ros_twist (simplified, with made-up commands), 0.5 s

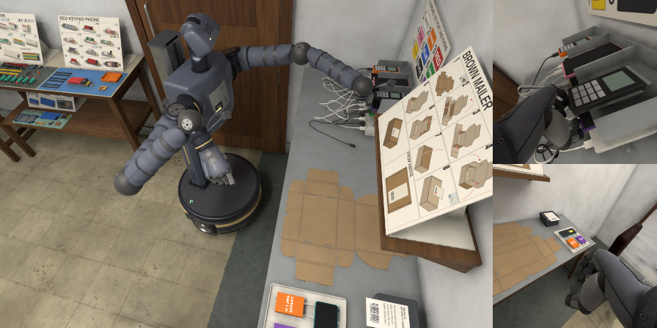R 419 -399 1040, 24 24 -94, 71 -70 0, 13, tips 17 28 106, 17 67 108, 6 43 74, -10 40 66, -22 39 60. L 715 292 905, 29 12 -95, 32 -95 -2, 8, tips 17 -31 106, 18 -62 108, 6 -46 63, -10 -43 55, -22 -42 50. Base. Camera 768 -862 1804, -34 54 -77, 88 46 -6

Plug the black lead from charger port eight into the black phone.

right_twist: {linear: {x: -0.001, y: 0.000, z: -0.001}, angular: {x: 0.00, y: 0.00, z: 0.00}}
right_gripper: {position: 0.013}
right_thumb: {thumb_x: 0.000, thumb_y: 0.000, thumb_z: 0.000}
right_index: {index_x: 0.000, index_y: 0.000, index_z: 0.000}
right_middle: {middle_x: 0.000, middle_y: 0.000, middle_z: 0.000}
right_ring: {ring_x: 0.000, ring_y: 0.000, ring_z: 0.000}
right_little: {little_x: 0.000, little_y: 0.000, little_z: 0.000}
left_twist: {linear: {x: -0.009, y: 0.000, z: 0.001}, angular: {x: 0.00, y: 0.00, z: 0.00}}
left_gripper: {position: 0.008}
left_thumb: {thumb_x: 0.000, thumb_y: 0.000, thumb_z: 0.000}
left_index: {index_x: -0.002, index_y: -0.003, index_z: 0.000}
left_middle: {middle_x: 0.000, middle_y: 0.005, middle_z: 0.021}
left_ring: {ring_x: 0.001, ring_y: 0.004, ring_z: 0.018}
left_little: {little_x: 0.001, little_y: 0.003, little_z: 0.014}
cmd_vel: {linear: {x: 0.000, y: 0.000}, angular: {z: 0.000}}
